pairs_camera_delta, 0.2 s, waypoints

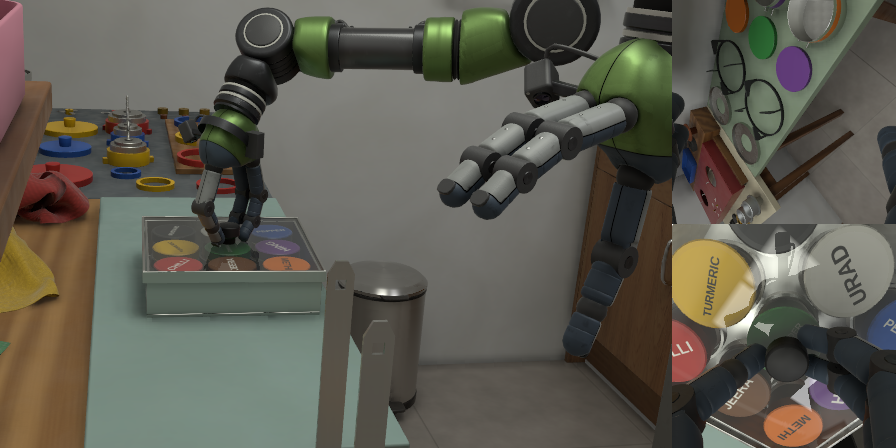R -136 8 1187, -7 95 30, 54 -22 81, 20, tips 0 -19 145, 12 18 146, -12 18 146. L 110 23 523, -59 78 -21, 52 57 64, 126, tips 0 75 145, 12 -74 147, -12 -74 147. Base. Camera 457, 7 -95 -30

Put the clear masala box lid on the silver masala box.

R: position x=+2 y=-18 z=-5 rotation rx=+0.0 ry=+0.0 rz=-0.1 grip=+7 thumb thumb_x=+0 thumb_y=-4 thumb_z=+0 index index_x=+0 index_y=+4 index_z=+0 middle middle_x=+0 middle_y=+4 middle_z=+0 | L: position x=-1 y=+0 z=+0 | base forward=+0 left=+0 turn_left=+0.0
